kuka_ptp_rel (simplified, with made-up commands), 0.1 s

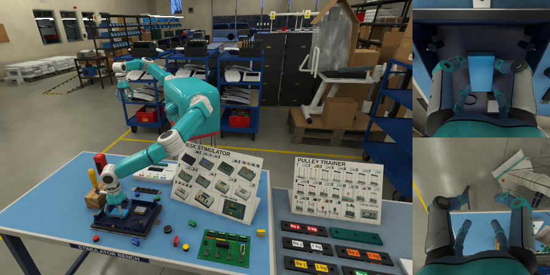R joints 94 92 -75 118 -67 94 129, 362 -361 323, -2 0 -100, -13 99 0, 61, tips 0 -37 123, 37 0 123, 0 37 123, -37 0 123. L joints 63 59 -80 63 -87 67 -65, 533 439 23, 1 -1 -100, 15 -99 1, 52, tips 0 33 122, 33 0 122, 0 -33 122, -33 0 122. Torso joints 557. Base. Camera 466 1325 800, -35 -82 -45, -91 41 -2

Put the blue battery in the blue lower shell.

R: GRIP(60.6)
L: GRIP(38.3)
L: SET_thumb({thumb_x 0.0, thumb_y 12.0, thumb_z 5.0})
L: SET_index({index_x 19.0, index_y -1.0, index_z 9.0})
L: SET_middle({middle_x -1.0, middle_y -19.0, middle_z 9.0})
L: SET_ring({ring_x -19.0, ring_y -1.0, ring_z 9.0})
